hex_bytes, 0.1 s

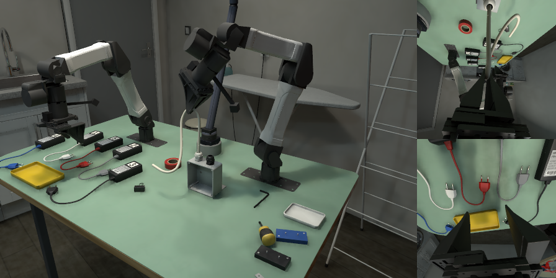R -470 419 1035, -2 100 -1, 83 1 -56, 75. L -54 281 912, -61 74 28, -55 -14 -82, 7. Camera 540, 0 38 93, 100 0 0

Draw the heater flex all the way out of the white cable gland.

8008008008008008000007D18017C67F2805812FFF
